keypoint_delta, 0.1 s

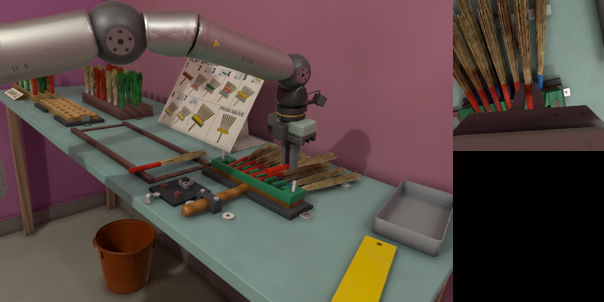R 178 293 751, 14 99 10, 59 0 -81, 12. Camera 373, 3 34 94, 100 -8 0

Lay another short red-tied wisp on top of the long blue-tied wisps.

R502503500508500491493500510
